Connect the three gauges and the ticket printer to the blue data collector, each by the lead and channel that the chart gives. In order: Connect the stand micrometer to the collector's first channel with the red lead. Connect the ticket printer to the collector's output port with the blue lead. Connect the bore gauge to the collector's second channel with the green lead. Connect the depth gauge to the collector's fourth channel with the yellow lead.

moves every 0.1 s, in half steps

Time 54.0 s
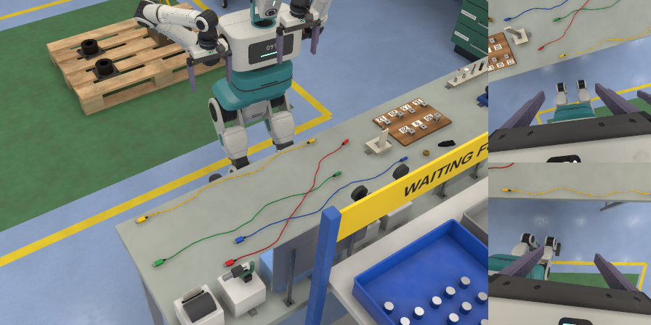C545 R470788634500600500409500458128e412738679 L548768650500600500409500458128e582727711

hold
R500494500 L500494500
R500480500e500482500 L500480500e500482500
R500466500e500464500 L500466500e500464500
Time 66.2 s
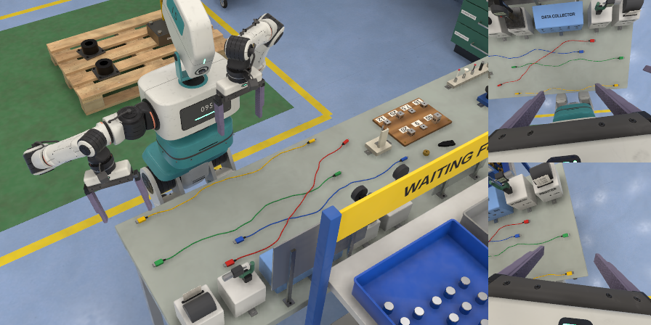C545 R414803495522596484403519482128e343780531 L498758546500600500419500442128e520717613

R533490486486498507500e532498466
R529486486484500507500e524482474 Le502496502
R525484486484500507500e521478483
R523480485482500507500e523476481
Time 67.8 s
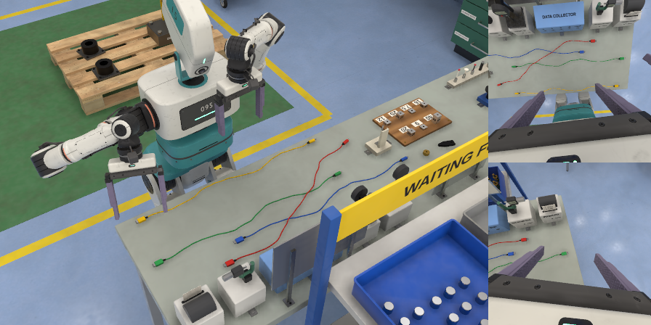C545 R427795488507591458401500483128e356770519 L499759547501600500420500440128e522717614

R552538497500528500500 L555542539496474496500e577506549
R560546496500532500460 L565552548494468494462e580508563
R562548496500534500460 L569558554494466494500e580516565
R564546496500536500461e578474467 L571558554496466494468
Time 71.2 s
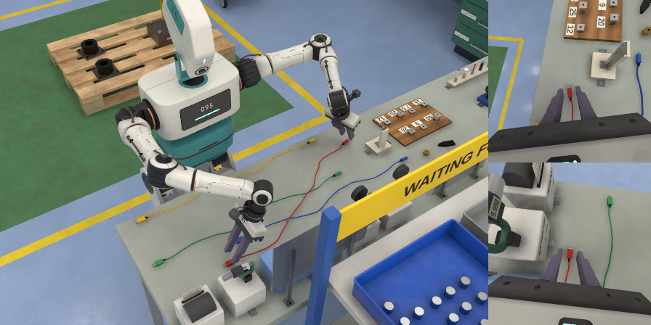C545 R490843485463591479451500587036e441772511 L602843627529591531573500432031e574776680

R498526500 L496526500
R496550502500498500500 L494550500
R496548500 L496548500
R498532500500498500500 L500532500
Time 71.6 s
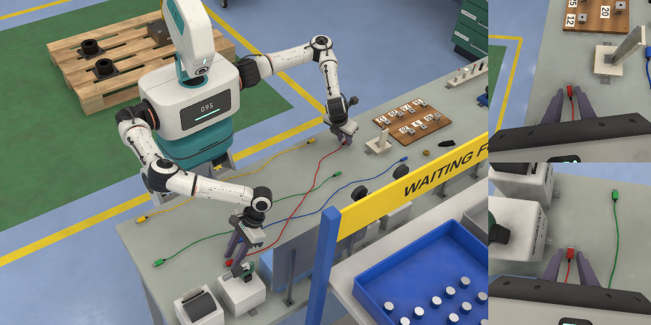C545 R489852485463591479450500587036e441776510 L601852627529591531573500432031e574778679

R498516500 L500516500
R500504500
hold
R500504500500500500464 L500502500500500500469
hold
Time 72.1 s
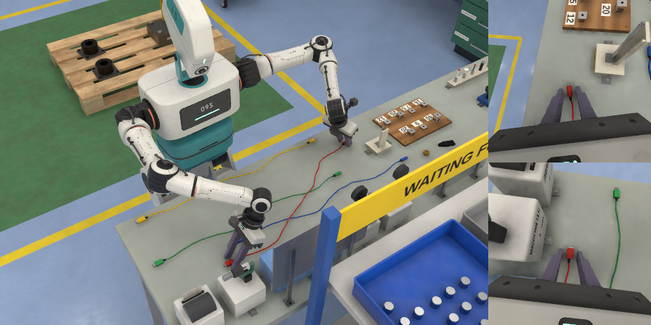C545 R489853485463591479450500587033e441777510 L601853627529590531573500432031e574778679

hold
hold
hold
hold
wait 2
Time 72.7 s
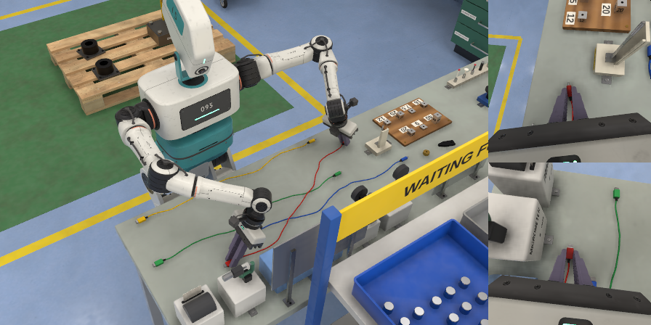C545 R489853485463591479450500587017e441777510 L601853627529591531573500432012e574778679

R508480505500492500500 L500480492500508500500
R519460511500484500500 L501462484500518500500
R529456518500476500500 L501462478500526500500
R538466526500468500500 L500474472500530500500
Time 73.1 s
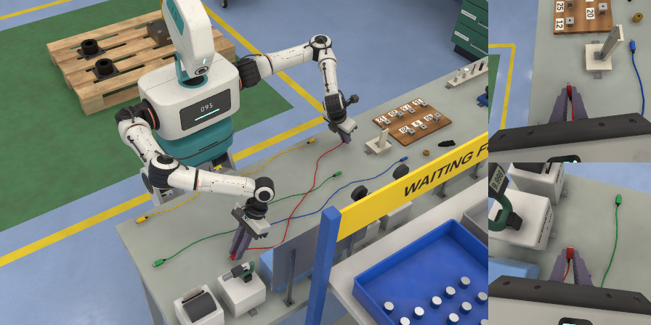C545 R494846488467591474438500578017e442773511 L601846623533591526562500422012e574777680

R544472527500466500500 L500480468500534500500
R544474527500466500500 L500480466500536500500
R542474527500466500500 L498480466500534500500
R542474527500466500500 L498480466500534500500
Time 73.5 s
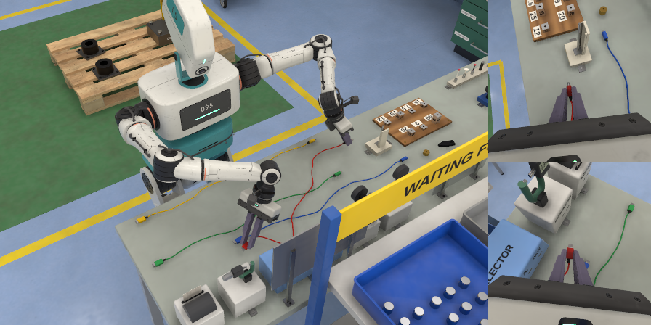C545 R502840493474590466421500562017e445769514 L600843616539590518542500409012e574776679

R544474527500466500500 L500480466500536500500
R544474527500464500500 L500482468500536500500
R544478527500464500500 L498482468498534500500
R544480527500466500500 L496480466498534500500
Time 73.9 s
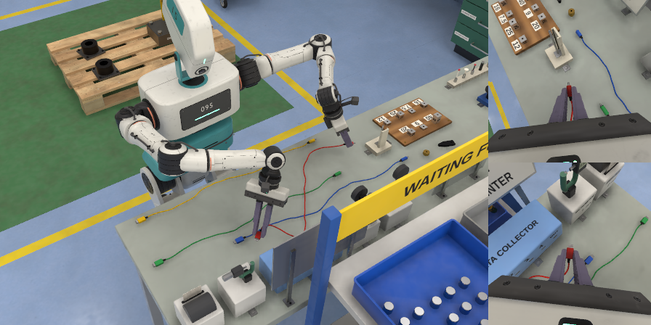C545 R513834500485590460406500535017e449766517 L600838608542591505512500401012e574776680

R544484529502466500500 L496482466500534500500
R544490531502466498500 L496484468500534500500
R544496531500466498500 L490486471500534500500
R546500531500466500500 L486488471500534500500
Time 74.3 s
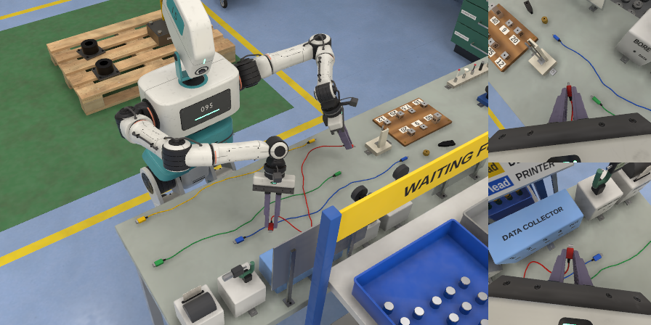C545 R523832507496591458400500509017e452764520 L598834601542590494486500401012e574776680

R548504531500466500500 L482490471500536500500
R548510533500464500500 L478494473500536500500
R546512533500464498500 L474498476500534500500
R546512535500466498500 L471500478500534502500
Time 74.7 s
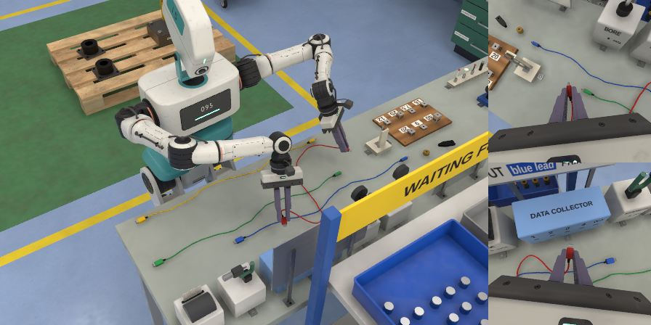C545 R534834514508591458402500482017e456765523 L593833595539590483460500409012e573776681

R548512535500466500500 L469500478500534502500
R548512533500466500500 L469500478498534500500
R548512533500466500500 L469500478498534500500
R548516529500466498500 L471500480500532500500
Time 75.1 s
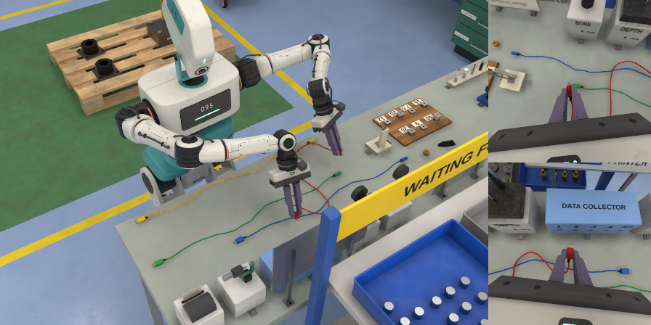C545 R545837522518591462410499457017e460768526 L586833590533590473437500422012e573778683

R547528507500474498500 L479500485500522500500
R545538481500482500500 L487500491500514500500
R536530470
R524514468
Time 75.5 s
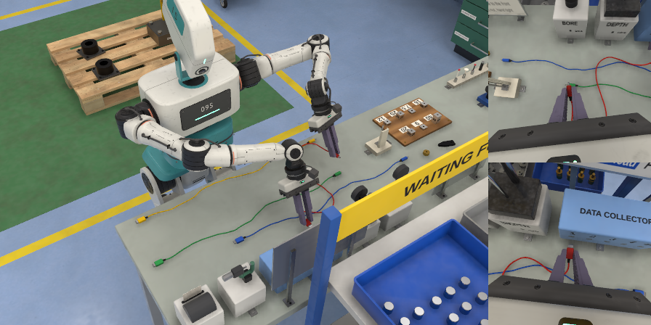C545 R554844518522591464415500447017e465774530 L584833589530590470430500429012e572778683

R513502479500500498500
L498500500
hold
L500500500
R500500500
hold
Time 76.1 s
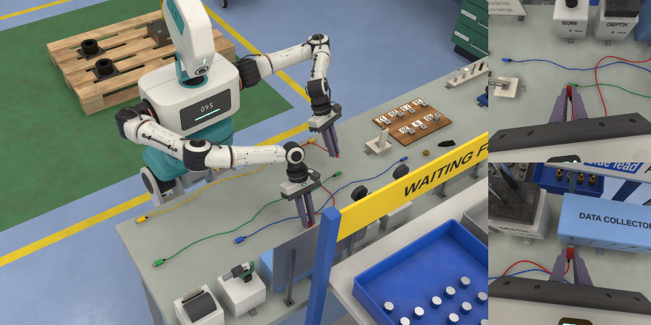C545 R554844516523591464415500447017e465775530 L584833589531590470430500428012e572778683

hold
R504500496
R507500492
R507500492
R507500492
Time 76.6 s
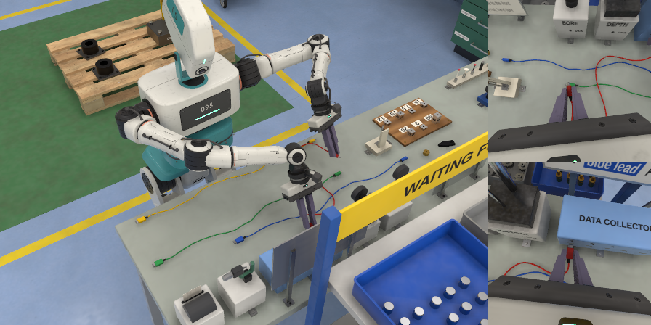C545 R556844515522591464415500447017e466775531 L584833589531590470430500428012e572778683

R507498490
R509500485
R513500477496500498500
R518500471494500494500
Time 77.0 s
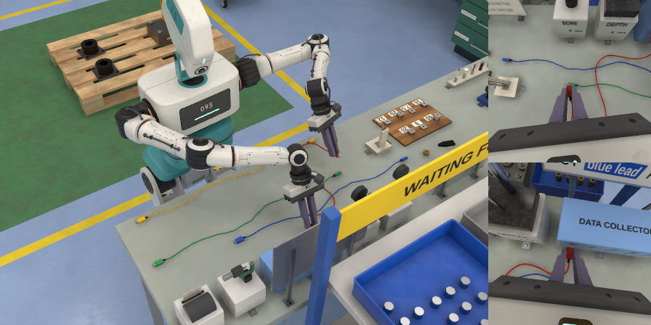C545 R557844513522591465415499447017e467776533 L583833589531590470430500428012e572778683

R522500467492500495500
R524500462492500493500
R520498467
R518498469
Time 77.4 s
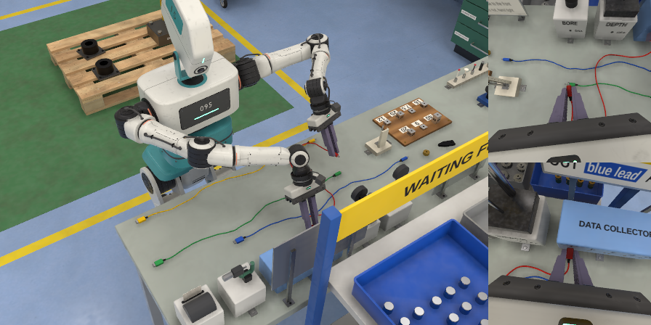C545 R557844512521591464415499447017e469777535 L583832589531590470430500428012e572778683

R509500483496500494500
R500500498498500496500
R498500502500500498500
hold
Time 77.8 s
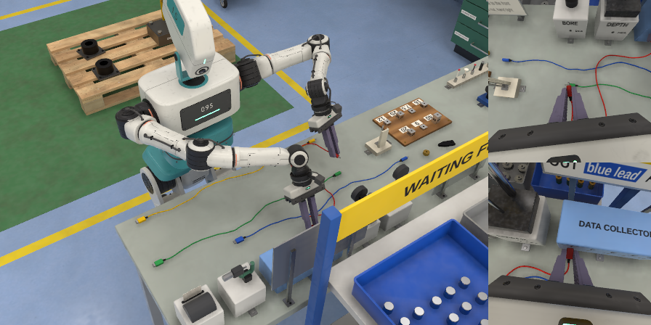C545 R557844512522591464415500447017e467776532 L584833589530591470430500428012e573778683

hold
R500500502500500500517
hold
hold
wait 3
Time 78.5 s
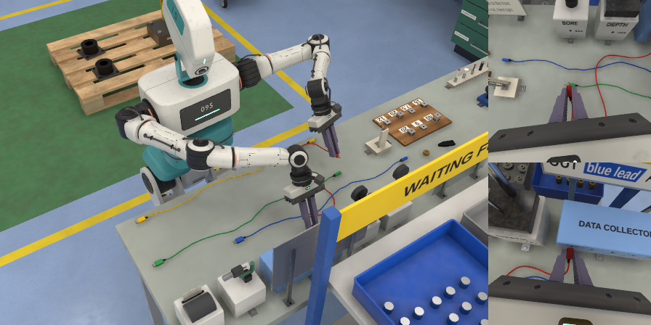C545 R557844512523591464415500447022e467776533 L584833589531590470430500428012e572778683

hold
hold
R498496500
R488476507500502500500
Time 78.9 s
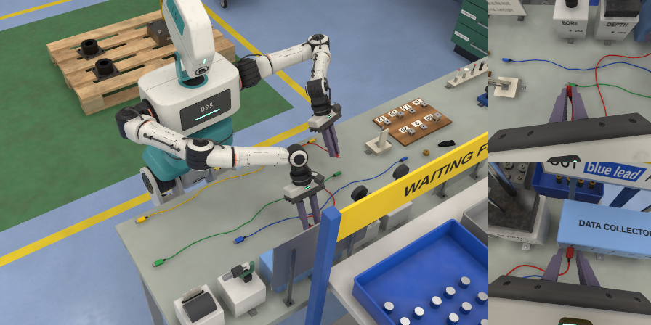C545 R557843513522591464415500447034e467776532 L584833589531590470430500428012e572778683

R473456512500504500500
R442460500500514500500
R413474485500524500500
R398482476500528500500
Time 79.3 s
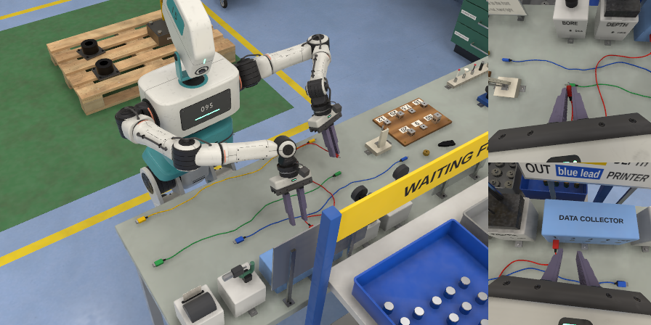C545 R542835512519590461409500458034e458768524 L584833589530590470430500428012e572778683

R394486473502530502500
R392490473502530502500
R392490473500530502500
R394488473500532502500
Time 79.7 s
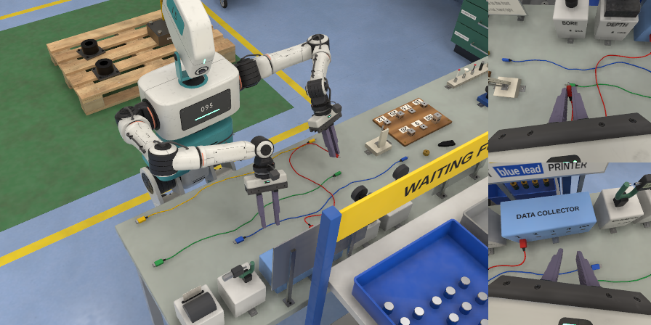C545 R519832506510590458402501479034e443763514 L584833589530590470430500428012e572778683

R394488473502532502500
R394490473502530502500
R394488473500530502500e431482480
R392490475500530502500
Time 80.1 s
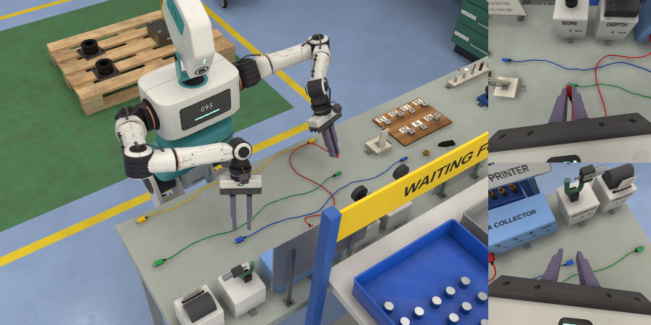C545 R496829501500590457400501502034e426759508 L584833589530590470430500428012e572778683

R392490475502530502500
R392490473502532502500
R394492475500532502500
R396492474500530502500
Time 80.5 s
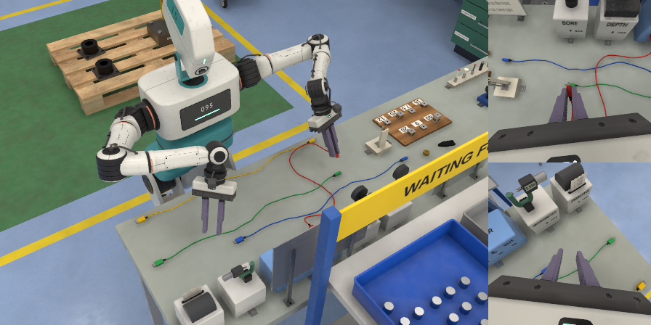C545 R472827495490591459403501525034e408759505 L584833589530590470430500428012e572778683

R396492474500530502500
R394494477500530502500e420502507
R394492477500530502500
R396492476500530502500
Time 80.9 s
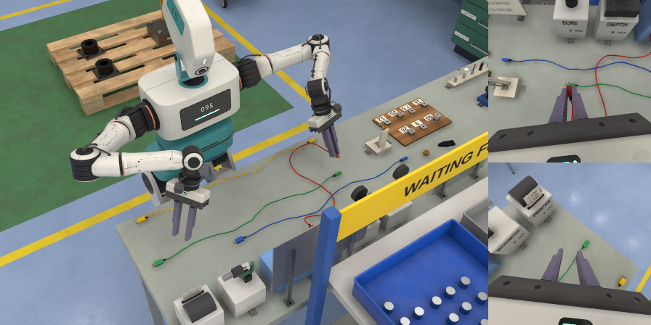C545 R451825491482591461410501544034e389760506 L584833589530590470430500428012e572778683

R396494476500530502500
R396492476500530502500
R396492476500530502500
R404494478500528502500
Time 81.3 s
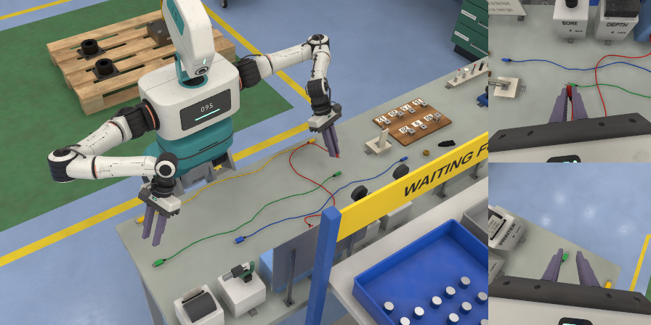C545 R425824485473591468424500565034e371766511 L584833589530590470430500428012e572778683

R417494481500524502500
R443494488500516502500e461508520
R470496494500508500500e483504511
R488498497e494502504
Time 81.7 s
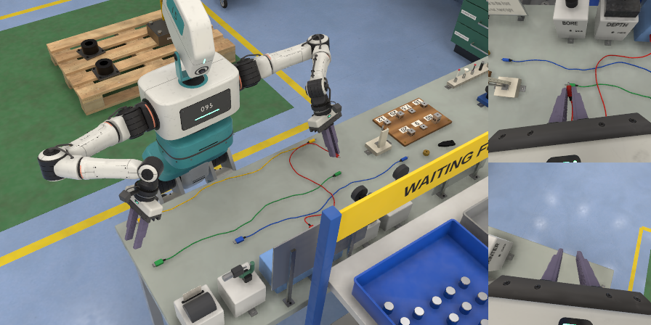C545 R414823483470591471431500573034e362769516 L584833589531590470430500428012e572778683

hold
hold
hold
B500500495
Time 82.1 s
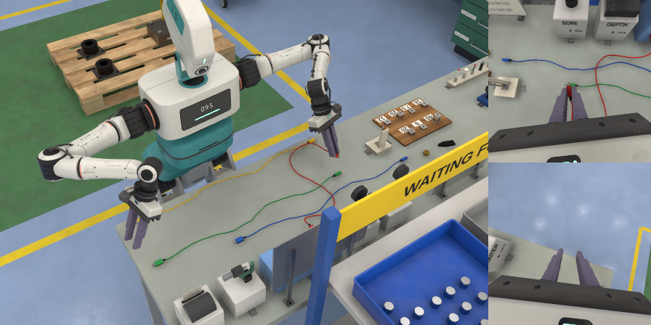C545 R414823483470591471431500573034e361769516 L584833589530590470430500428012e572778683

B500500481
B500500464
R498502500500502500500 L498500498 B500500450
R496500500 B500500444
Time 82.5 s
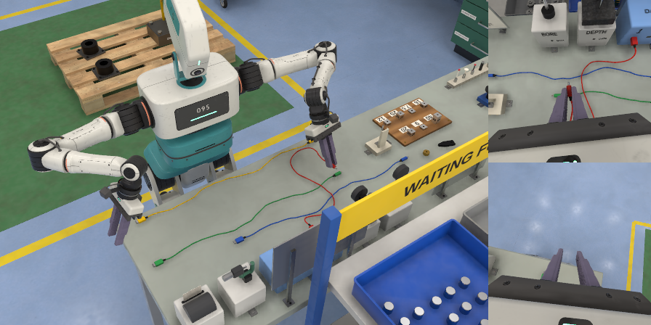C545 R397823488466591475441500581034e351769525 L578833572527590467422500437012e578778670

L500500498 B500500446
B500500456
R502500500 B500500472
L502500502
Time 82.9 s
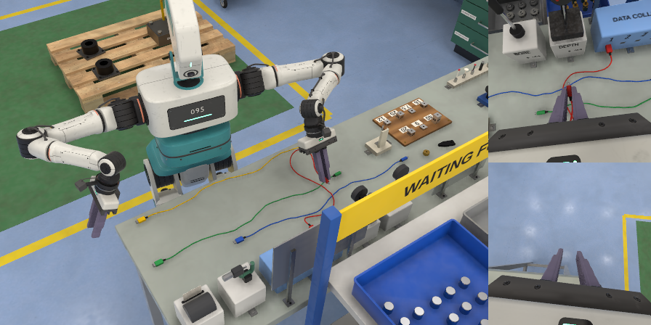C545 R381823495464591479451500587034e338769539 L571833557523591464415500447012e583778651

R504500500 L502500504
hold
hold
hold
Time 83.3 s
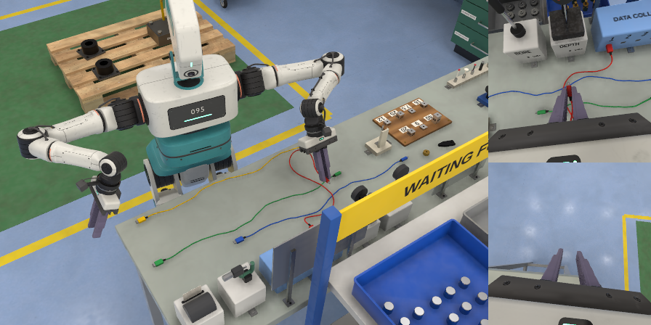C545 R382823494463591479451500587034e339769539 L572833558523590464415500447012e583778652

R500500500
L494500494
L475498480
L454498463
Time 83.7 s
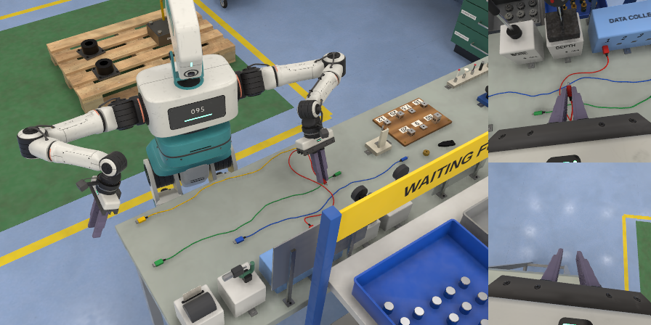C545 R383823494463591479451500587034e339769539 L569833556523590464416500447012e583776649

L437498446
L424496435
L418494431e487448387
L418494431e477452389
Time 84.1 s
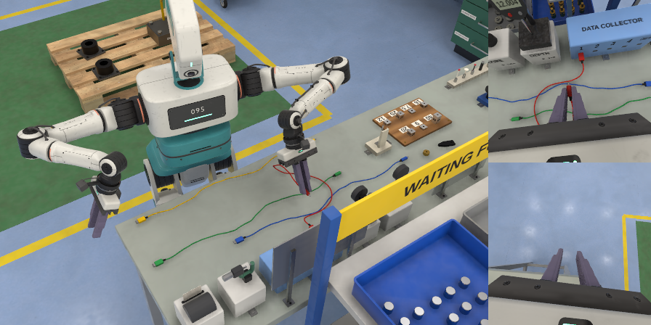C545 R383823494463591479451500587034e339769539 L551832541523591465416501446012e582766626

L420494431e467462392
L420496431e459470396
L418498431e454478401
L418500431e448484405
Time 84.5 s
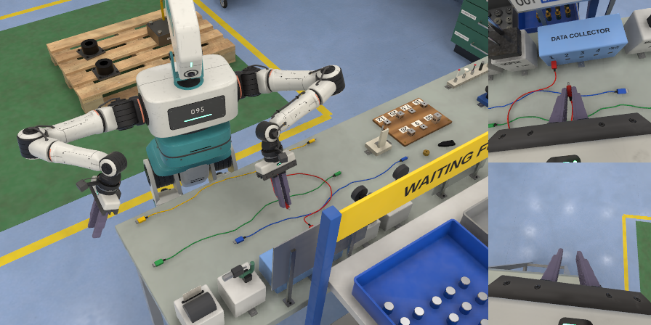C545 R382823494463591479451500587034e339769539 L533831525523591465416501446012e573759602

L420502431e442492409
L420506433e437496416
L420508433e433500422
L420510431e429506428
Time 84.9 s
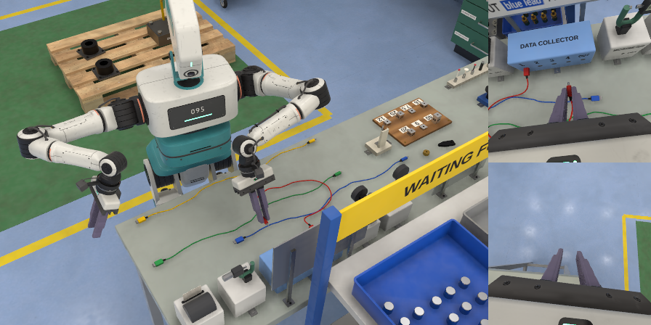C545 R383823494463591479451500587034e339769539 L514833510523591465416501446012e558757583

L420512431e424512433
L422514431e422516439
L422514433e418518445
L422514433e413522449
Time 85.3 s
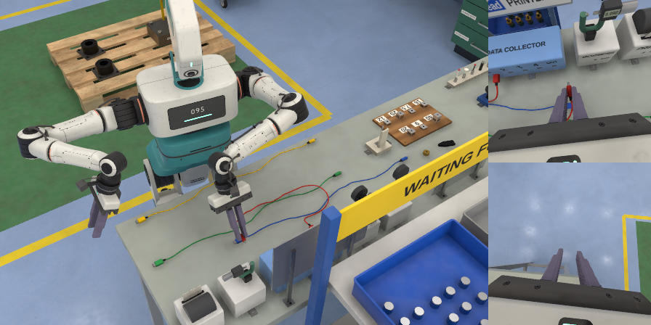C545 R383823494463591479451500587034e339769539 L496836495523591465416501446012e540761568

L422514431e407528456
L432518430e410534464
L462530430e426540473
L492536434
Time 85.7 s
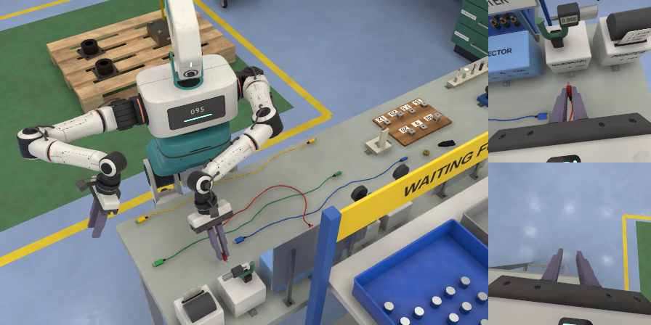C545 R382823494463591479451500587034e339769539 L484840482523591465416501446012e519768560

L515526445
L524512460
L517504481
L506500496
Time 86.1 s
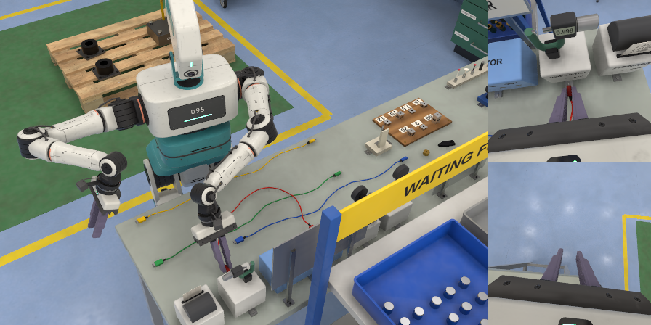C545 R383823494463591479451500587034e339769539 L487844474523591464415500447012e515774558

hold
hold
hold
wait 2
L504500496
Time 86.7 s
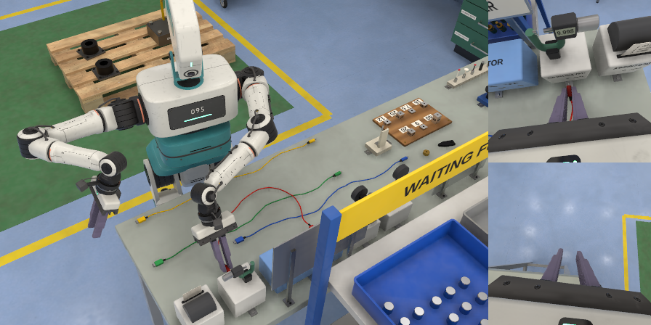C545 R382823494463591479451500587034e339769539 L487844474523590464415500447012e515774558

L505500492
L503502492
L505500490
L507500488
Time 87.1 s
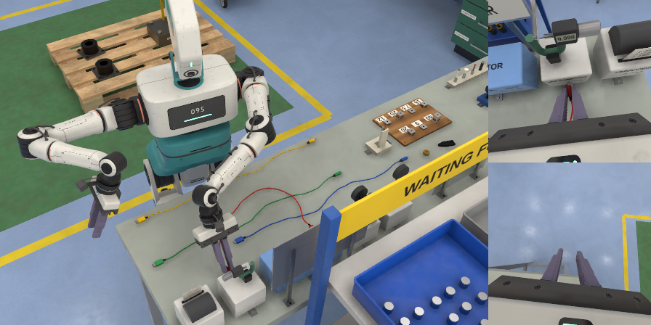C545 R382823494463591479451500587034e339769539 L488844471523591464415500447012e514775558

L509500485
L513500481498500498500
L516500475494500496500
L518500471492500497500
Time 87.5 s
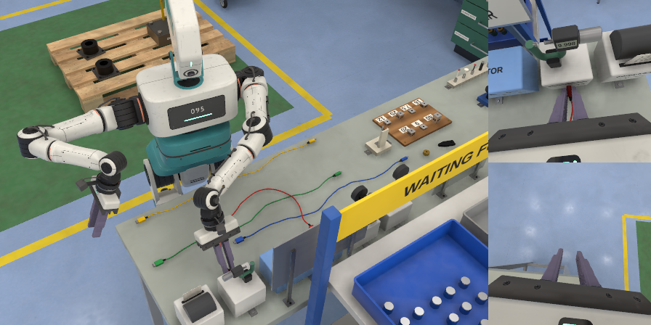C545 R382823495463591479451500587034e339769539 L489844469523590464416501446012e511776558

L518498471492500497500
L520498471
L518498473
L509500487494500498500
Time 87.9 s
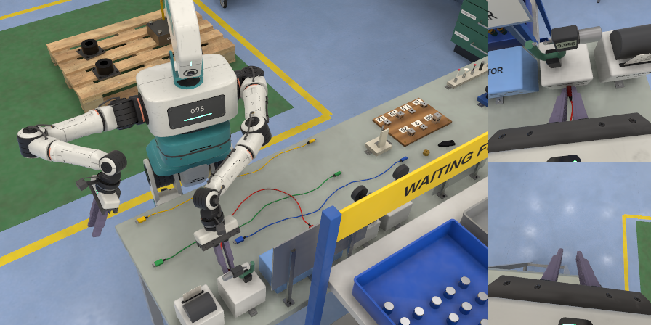C545 R382823495463591479451500587034e339769539 L489844469523591465415501447012e510777558

L500500502498500502500
L498500504
hold
hold
hold
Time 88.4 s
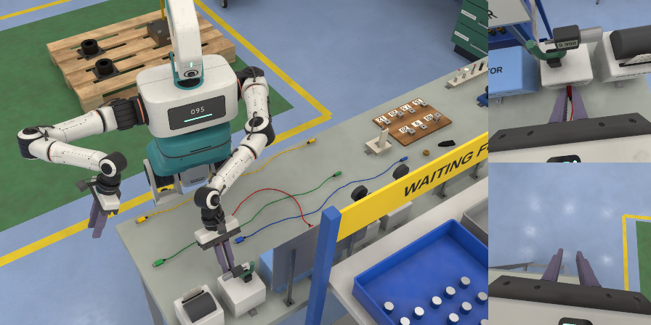C545 R383823494463591479451500587034e339769539 L489844469522590464415500447012e513776558

L498500504502500500518
hold
hold
hold
hold
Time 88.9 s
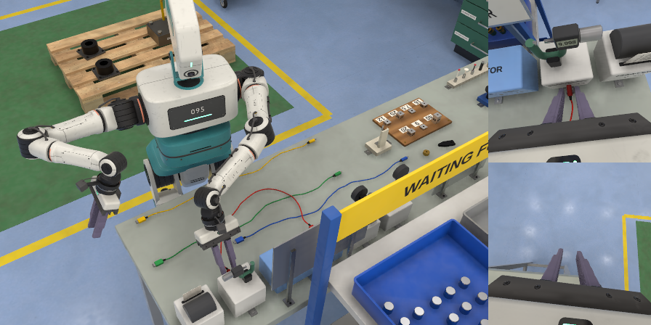C545 R382823494463591479451500587034e339769539 L489844470522591464415500447030e513776558

hold
L500496502
L499474514500498500500e510474503
L504454530500494500500e527458508
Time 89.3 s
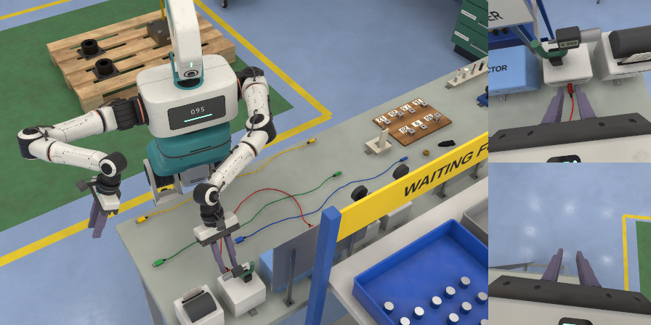C545 R382823494463591479451500587034e339769539 L489840472523591464416500446030e514774558

L533460552500484500500e557458514
R504500500 L566478568500472500500e580462523
R526504502 L585488573500468500500e584466529
R553508507 L587490575502468500500e578470533
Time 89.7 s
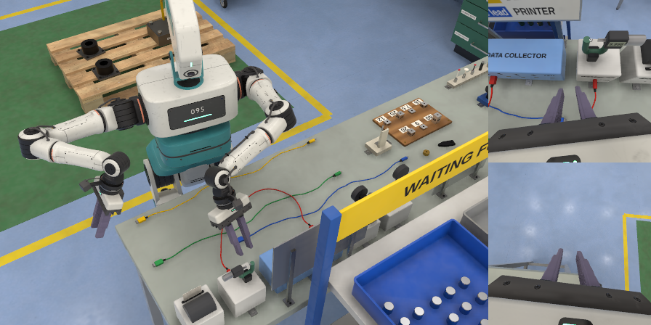C545 R386824495463591479451500587034e340768537 L503835487530590469428499430030e530765563

R577512511 L587492575502466502500e572476536
R595514512 L587492575502466502500e571480540
R603516512e587458452 L587492577502466500500e565482542
R603516514e592458458 L585492577502466500500e561484544
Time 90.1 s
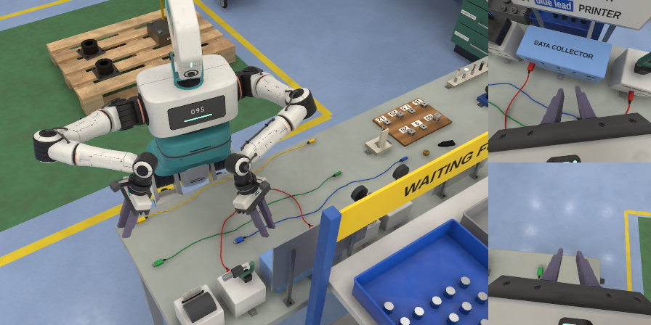C545 R407827497463590479451500587034e356761527 L522833503536590477448499414030e546759572

R601514514e594474462 L585492577502466500500e559488548
R601516512e596486466 L587492575502466500500e557490551
R601516512 L585492575502466500500e553492553
R601516514 L583494575502466500500e552496557
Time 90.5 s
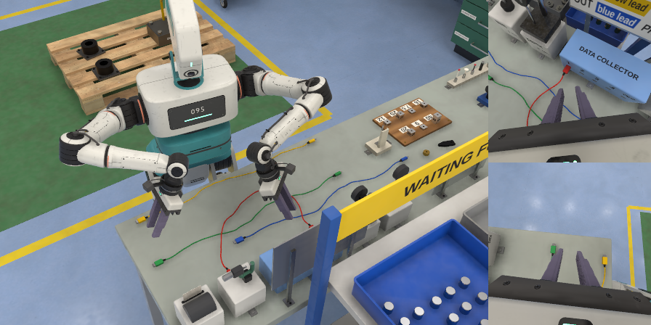C545 R430830500463590479451500587034e378756519 L541831520540591487472499404030e559757584

R601516514500500498500 L583496577502466500500e550500559
R601516512 L583496575502466500500e548502563
R601516512 L583498575502466500500e544504565
R601516514 L583500575502468500500e540506568
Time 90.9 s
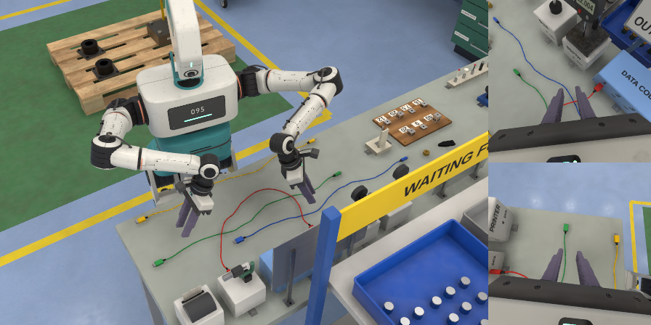C545 R453834503463590480451500587034e401758517 L560831537542591499497500400030e571757598

R601516514 L583500575502468498500
R601518512 L583498575502466498500
R601518512 L581500575500466500500
R601518512 L581500575500468500500
